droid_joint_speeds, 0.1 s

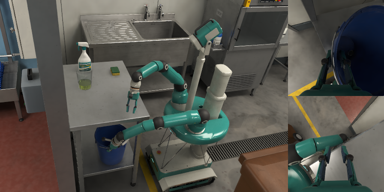R joints -32 46 55 -5 67 150, 579 101 959, 21 37 -90, 87 -49 0, 32. L joints -1 88 39 3 37 -25, 710 40 537, 28 -37 -89, -40 -89 24, 21. Torso joints 377. Camera 1022 1399 2126, -30 -74 -60, -95 31 9

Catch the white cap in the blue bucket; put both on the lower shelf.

[0.00, 0.01, -0.01, 0.00, 0.01, 0.00, 0.67, 0.00, 0.00, -0.02, 0.01, 0.02, -0.01, 0.48, 0.000]
